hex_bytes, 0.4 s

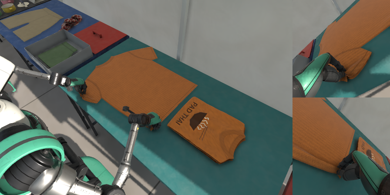R -15 884 521, 0 100 -2, 68 2 74, 0, tips 16 38 125, 21 53 126, 4 52 126, -12 47 122, -28 49 109. L -457 873 776, -1 100 0, -67 -1 -74, 0, tips 15 -41 125, 22 -51 126, 8 -51 125, -12 -47 122, -28 -49 109. Base. Camera 902, -4 77 63, 100 5 0

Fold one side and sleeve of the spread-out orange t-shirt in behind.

7FC8597598807FD7FFFFF8008008008008008008008008008008008008008008008026CE6157D2805801FFE800800800800800800800800800800800800800800800800800800
